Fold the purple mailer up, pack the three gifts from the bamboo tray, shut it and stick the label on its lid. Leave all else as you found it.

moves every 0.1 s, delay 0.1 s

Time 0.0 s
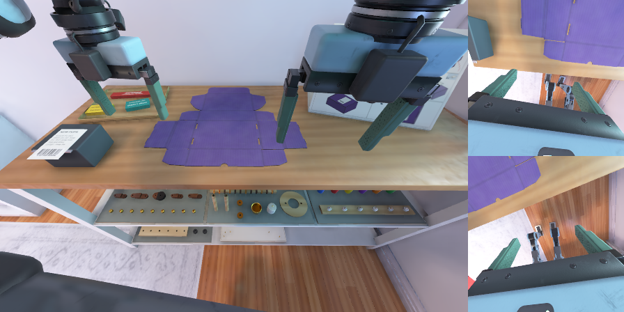C548 R536540289500600500599500486110e606504262 L452546317500600500599500487110e389511277 E508548

hold
R500497500e499504504 L500497500e501504503
R500491499e498510509 L500491500e501509507
R500484500e496509512 L500484500e502508509
R500478500501500500500e494503511 L500478500501500500500e504503508
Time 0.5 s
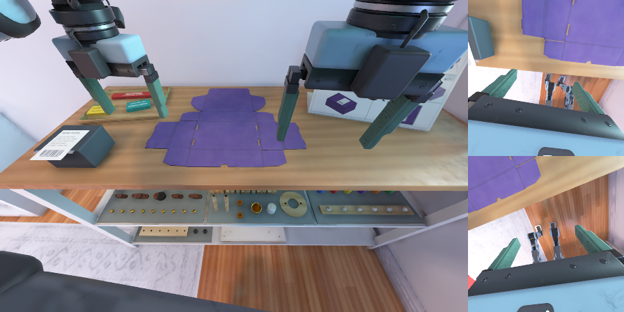C548 R536540290500600500599500486110e605510266 L452546318500600500599500487110e390517280 E508548

R500473500e492498509 L500473500e506498507
R500476499e493495506 L500476499e506495506
R500479500e494492504 L500478500e505492504
R500480501e495490503 L500480500e504489502
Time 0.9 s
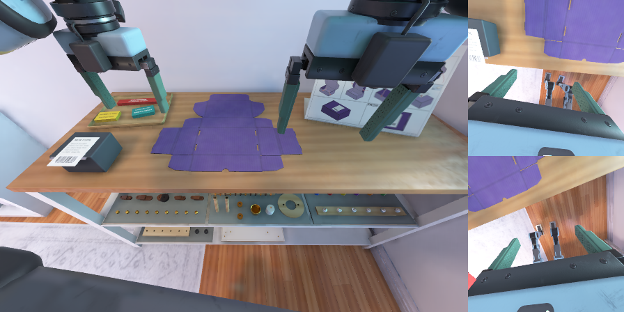C548 R536538292500600501599501486110e604517271 L453544320501600501599500486110e392524285 E508548

R500480500e495487502 L500480500e503485501
R500479500e497483500 L500479500e502481499
R500478500e498479498 L500478500e502478498
R500480500e499479497 L501481501e501479498
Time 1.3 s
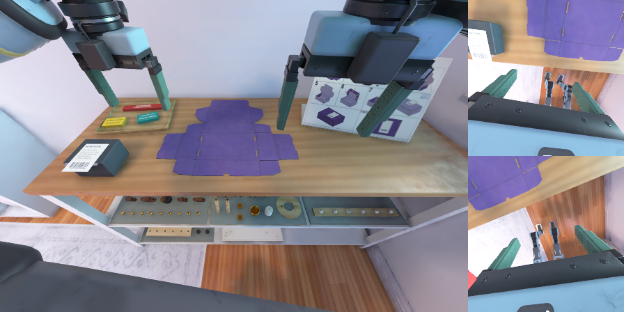C548 R537538295500600501599501486110e602519274 L453544323500600501599500487110e394526288 E508548

R500487501e500483497 L501487501e500482498
R500495501499500500500e500492499 L500495501499500500500
R500500501e500499500
hold
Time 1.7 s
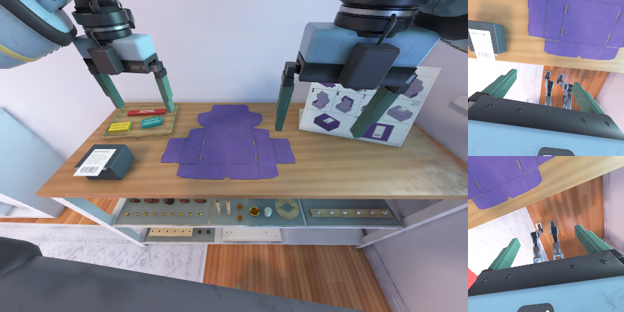C548 R537541297500600500599500486110e602521275 L453547325500600500599500487110e394527289 E508548

hold
hold
hold
B505497505
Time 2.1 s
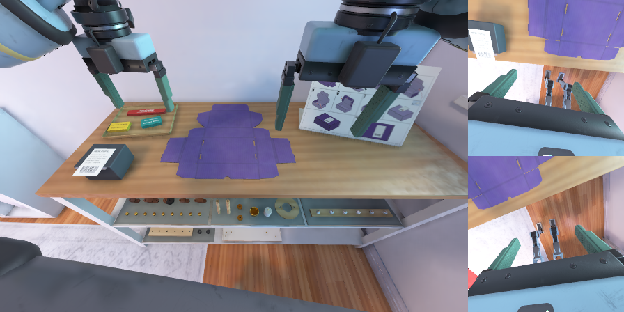C548 R537541297500600500599500486110e602521275 L453547325500600500599500487110e394527289 E508548

B516490516
B530482529
B541476538
B547472544
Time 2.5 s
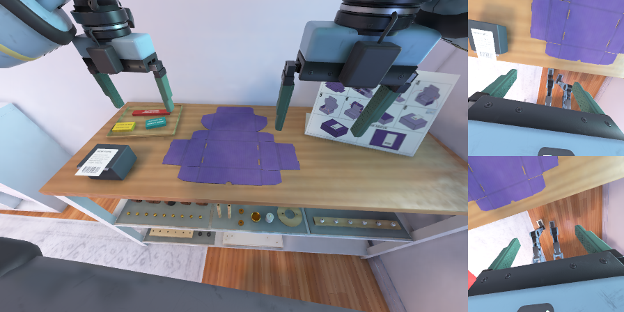C548 R537541297500600500599500486110e602521275 L453547325501600501599500487110e394527289 E508548

B549472546
B546474544
B538478537
B527484527
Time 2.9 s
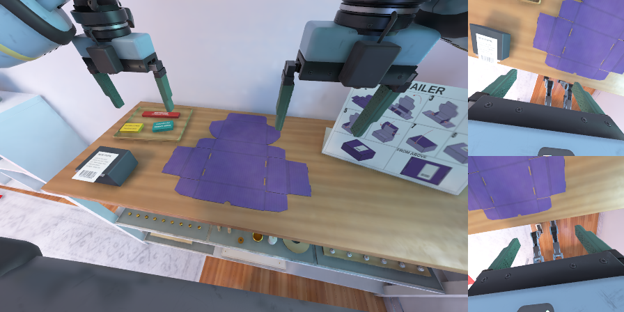C548 R537541297500600500599500486110e601521271 L453547325500600500599500487110e394527288 E508548

B514491514
hold
hold
hold
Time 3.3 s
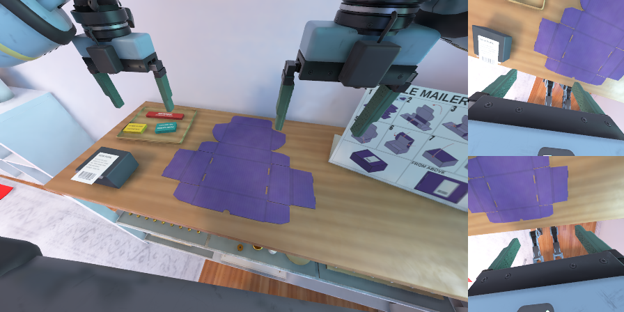C548 R537541297500600500599500486110e602521275 L453547325500600500599500487110e394527289 E508548

hold
hold
hold
hold
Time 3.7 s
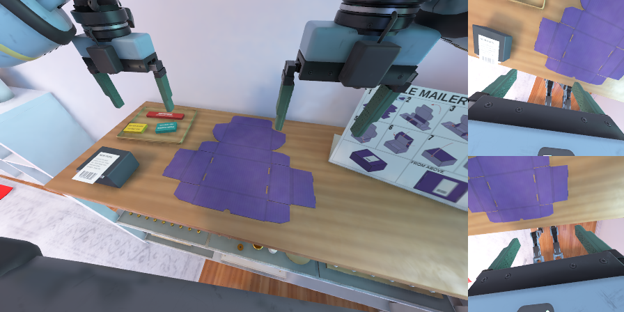C548 R537541297500600500599500486110e602521275 L453547325500600500599500487110e394527289 E508548

hold
L501501500
L503501499499500498500
L505502498498500497500
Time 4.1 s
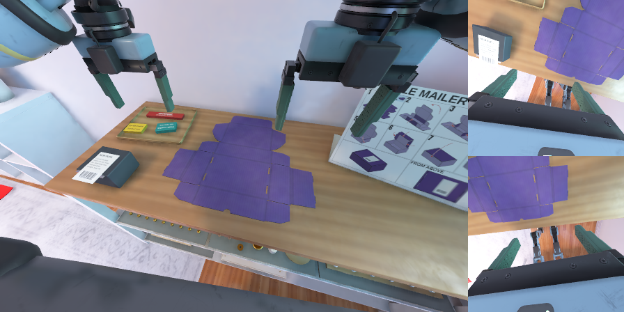C548 R537541297500600500599500486110e602521275 L454547325501600500599498486110e394527289 E508548

L508503497497499495500
L511504496496499494500
L514504494495499492500e498502499
L516505493494499490500e498501499
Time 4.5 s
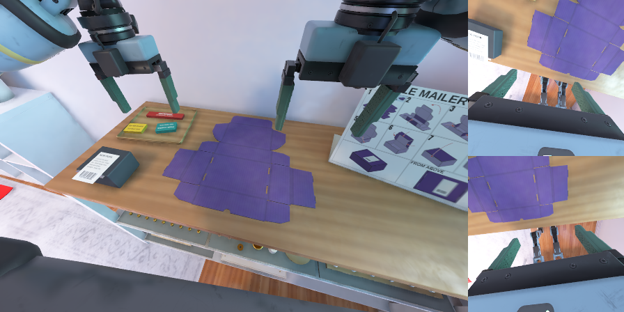C548 R537541297500600500599500486110e602521275 L458549323511599494599489488110e394528289 E508548

L518504491493498489500e499503500
L521504490491498488500e500506501
L524502489490497486500e499508501
L526500488489496485500e497508500
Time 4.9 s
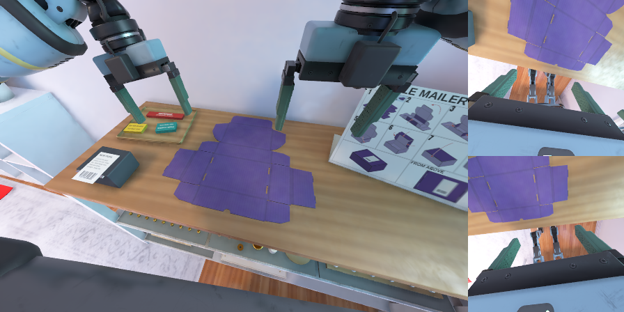C548 R537541297500600500599500486110e602521275 L467550319529594483595470494110e394531289 E508548

L527497488487495484500e498508500
L527494488485493483500e498509500
L528490488483492482500e498510500
L529487489481491481500e498511500
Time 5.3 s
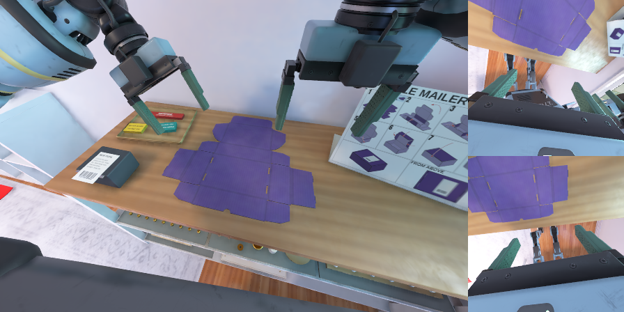C548 R537541297500600500599500486110e602521275 L478548314550581470586450509110e393533289 E508548

L528483492479490481500e497511499
L526478495477489481500e496511498
L525474499475487481500e496512498
L522472504473486481500e496512498
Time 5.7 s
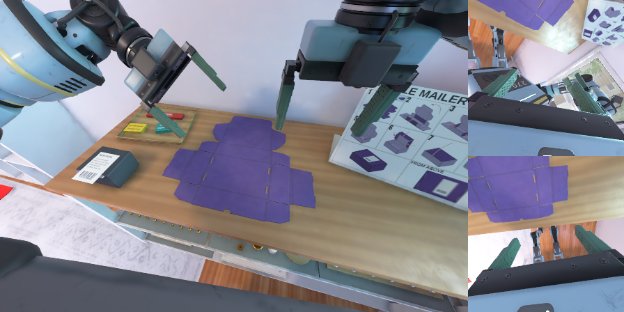C548 R537541297500600500599500486110e602521275 L490540311575551458566436540110e392538289 E508548

L519469511470485481500e497514498
L515468518468485482500e496514497
L510470526466484482500e496514497
L505474535463483483500e496514497
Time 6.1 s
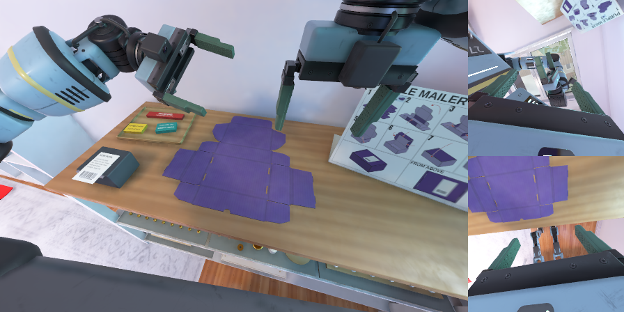C548 R537541297500600500599500486110e602520275 L497527317592509463536449578110e391543288 E508548

L500478543461483484500e497515497
L494485549459483485500e497517496
L489494555457483485500e496516495
L485505559456483486500e496514495
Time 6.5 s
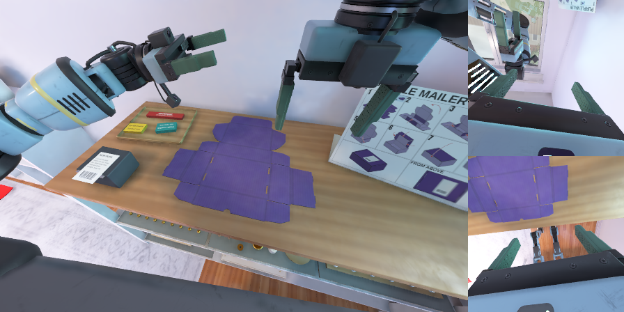C548 R537541297500600500599500486110e602521275 L496518336596473494507499600110e390549287 E508548

L482518561454483488500e496515495
L478530560453484488500e496514495
L475543557451485488500e496515494
L473556551450485489500e496515493
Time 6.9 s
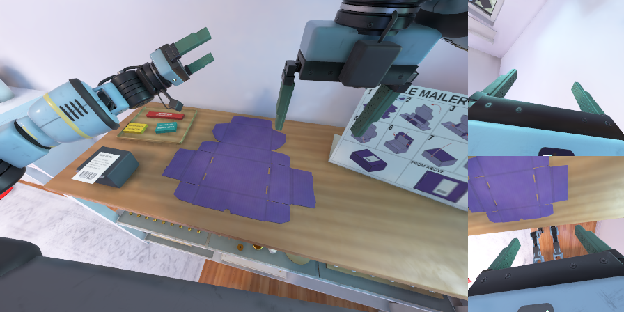C548 R537541297500600500599500486110e602521275 L488528362586467539491564576110e388554285 E508548

L473567543450486490500
L474577532449487491500
L476583520449488492500e496514493
L479584507450489493500e497514493
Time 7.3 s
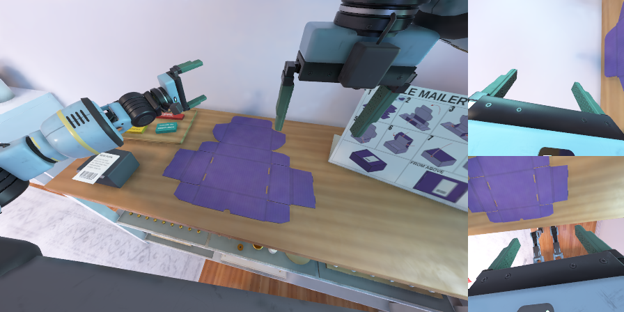C548 R537541297500600500599500486110e602521275 L475563380570503571497600499110e386562282 E508548

L488569499458491497500e502512498
L498542499470493502500e509508505
L506527499475496504500e514505510
L509523500472493500500e517499514
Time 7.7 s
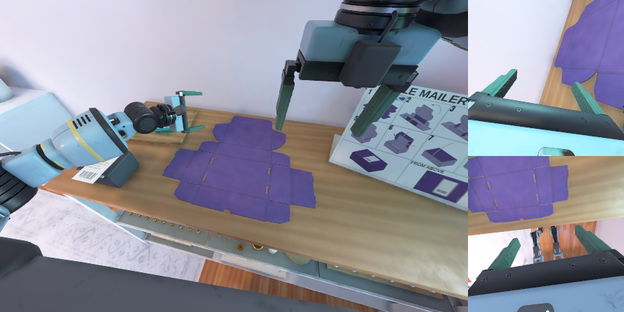C548 R537541297500600500599500486110e602521275 L473584379563539567501586450110e389566283 E508548

L508522500468488496500e519493516
L506520500467484495500e520490517
L505517498469483496500e519487516
L504516495470482498500e519488515
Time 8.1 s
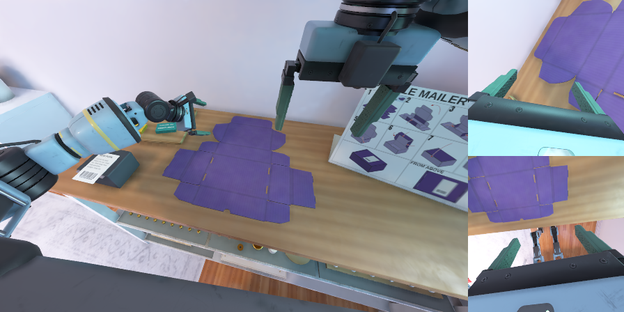C548 R537541297500600500599500486110e602521275 L476594379554564555520553418110e397562290 E508548

L502511494472481499500e518486514
L501509492474481500500e518485513
L499504491476480501500e517485511
L498502491478480502500e517486510
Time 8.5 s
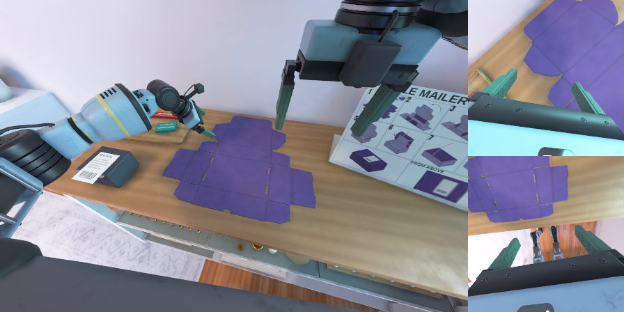C548 R537541297500600500599500486110e602521275 L477597376543581541543522412110e403558294 E508548

L498501490480480503500e517486510
L498498490482481504500e517487509
L496496490484481505500e515485508
L495495490485482506500
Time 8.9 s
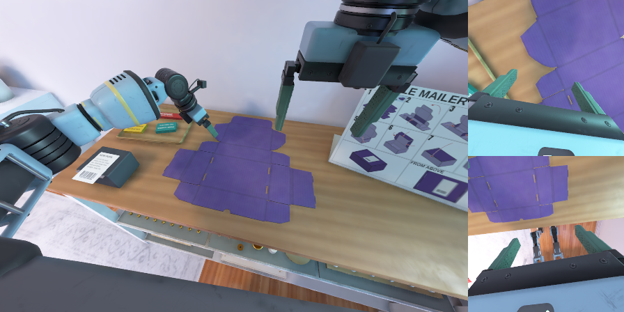C548 R537541297500600500599500486110e602521275 L476597372529592526567500425110e410552298 E508548

L496493490487482506500
L496492490489483506500
L496492491490485505500e511486504
L496492492491486505500e511487503
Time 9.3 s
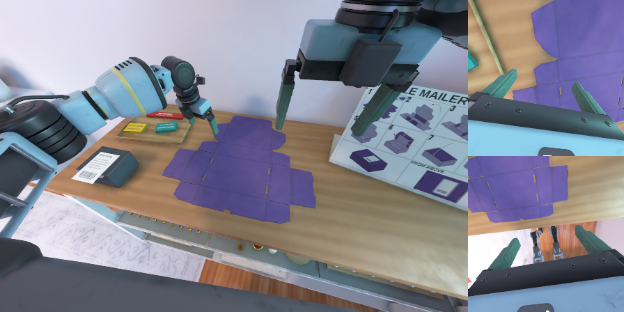C548 R537540297500600500599500486110e602520275 L474594367516598514584494446110e416546300 E508548

L496491492493487506500
L496492493494488506500
L497493494494489505500
L497492495495491504500
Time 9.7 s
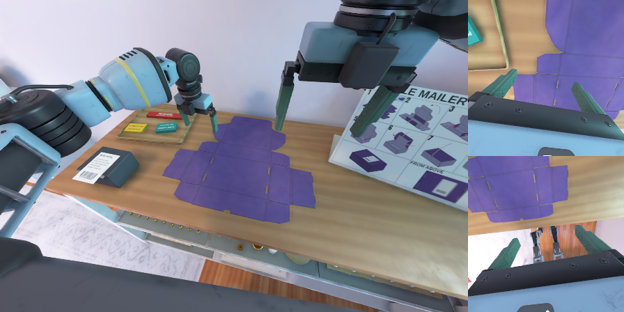C548 R537541297500600500599500486110e602521275 L472590364505600505594497466110e421542302 E508548

L498494495497493503500
L498495496498494503500
L498496497498495502500
L499497498498497501500
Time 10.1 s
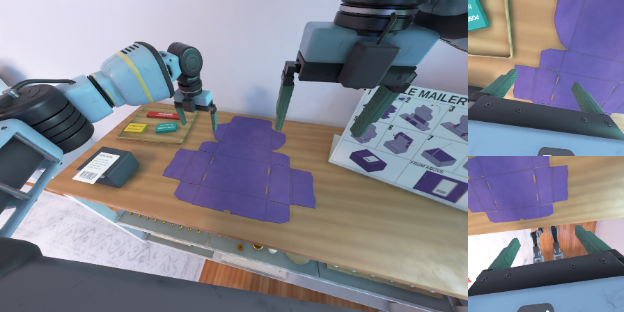C548 R537541297500600500599500486110e602521275 L471588362501600501597500474110e422540302 E508548

L500499499499499501500
hold
L500500500
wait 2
R507519513500501500460e509501495 L508505500500500499460e503499500
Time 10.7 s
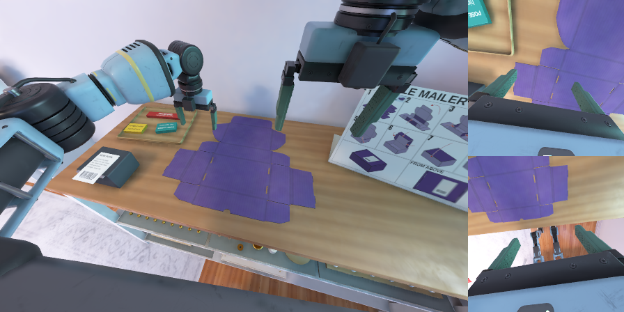C548 R537541297500600500599500486110e602521275 L471587362500600500597500476110e423540302 E508548

R514537527500502500460e517500490 L515510499499500498460
R518545532500502500460e517498489 L519513499499500497460
R517543532500502500460e512498492 L519512500500499497460
R516543532500502501460e507508498 L518512499500499497460
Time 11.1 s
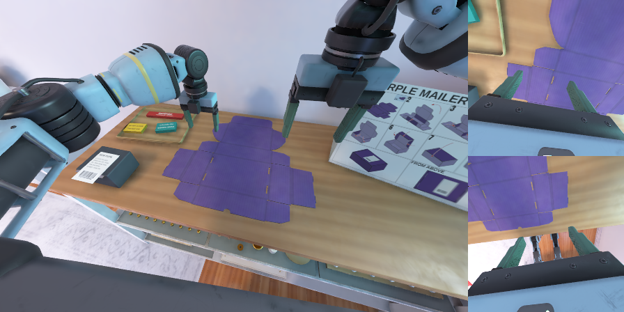C548 R543556307500600500599500484072e608520271 L477591362503600499597497476075e427541303 E508548

R517543533501502501460e505518502 L518512499499500497460
R518545533501502500460e502523505 L518513499499500498460
R517544532501502500464e500522506 L519511500500500498461
R516544532 L518512500500500497500
